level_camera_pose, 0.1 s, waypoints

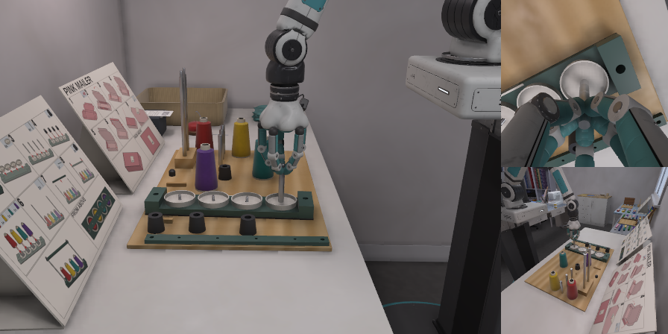R 71 353 953, 0 100 0, 10 0 -100, 8, tips 0 -11 147, 11 -4 147, 7 9 147, -7 10 146, -12 -3 146. Base. Camera 471, 0 35 94, 100 -1 0
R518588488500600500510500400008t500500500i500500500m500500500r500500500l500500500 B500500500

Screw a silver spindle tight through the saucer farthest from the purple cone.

R518588488500600500447500415000t500511494i487505491m490487490r507488492l514504492
